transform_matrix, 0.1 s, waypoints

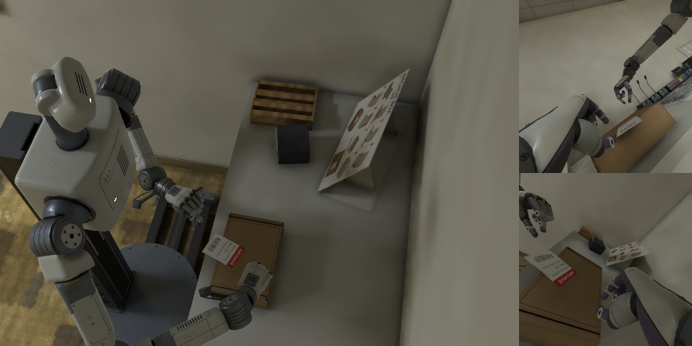R 501 -87 147, 5 30 -95, 17 94 31, 4, tips 15 33 123, 16 60 125, 6 43 73, -10 40 65, -21 39 59. L 286 78 112, 75 -41 -51, -45 25 -86, 13, tips 15 -27 125, 16 -67 126, 6 -43 74, -10 -40 66, -21 -39 60. Camera 686 -720 1793, -13 51 -85, 98 20 -3
right matrix: -0.984 0.173 0.052 0.501 0.180 0.936 0.302 -0.087 0.004 0.306 -0.952 0.147; gripper: 0.004; thumb: 0.015 0.033 0.123; index: 0.016 0.060 0.125; middle: 0.006 0.043 0.073; ring: -0.010 0.040 0.065; little: -0.021 0.039 0.059
left matrix: -0.483 -0.446 0.754 0.286 -0.876 0.248 -0.414 0.078 -0.002 -0.860 -0.510 0.112; gripper: 0.013; thumb: 0.015 -0.027 0.125; index: 0.016 -0.067 0.126; middle: 0.006 -0.043 0.074; ring: -0.010 -0.040 0.066; little: -0.021 -0.039 0.060

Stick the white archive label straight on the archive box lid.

right matrix: -0.981 0.185 0.055 0.501 0.193 0.935 0.297 -0.088 0.004 0.302 -0.953 0.148; gripper: 0.000; thumb: 0.016 0.035 0.123; index: 0.016 0.057 0.124; middle: 0.006 0.043 0.074; ring: -0.010 0.040 0.064
left matrix: -0.471 -0.415 0.778 0.292 -0.882 0.226 -0.413 0.044 -0.005 -0.881 -0.472 0.087; thumb: 0.015 -0.027 0.124; middle: 0.007 -0.043 0.073; little: -0.021 -0.039 0.059
